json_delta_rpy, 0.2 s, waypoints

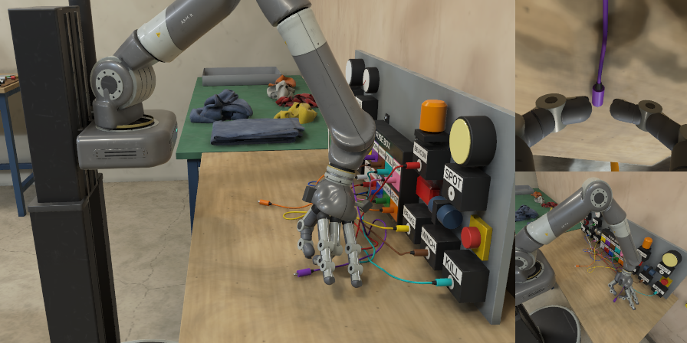R 469 -264 37, -30 -14 -94, 30 -95 5, 17, tips 0 -21 158, 30 124 157, 0 19 160, -30 122 160. Base. Camera 292 -1254 573, 6 95 -32, 100 -7 -1

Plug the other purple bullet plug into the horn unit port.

{"arm": {"position": {"x": 0.0, "y": 0.0, "z": -24.0}, "rotation": {"roll": 0.1, "pitch": -0.4, "yaw": -0.5}, "grip": 0.12, "thumb": {"thumb_x": 0.0, "thumb_y": 0.1, "thumb_z": 0.0}, "index": {"index_x": 0.0, "index_y": 0.3, "index_z": -0.3}, "ring": {"ring_x": 0.0, "ring_y": 3.0, "ring_z": -3.0}}, "base": {"forward": 0.1, "left": 0.0, "turn_left": 0.0}}
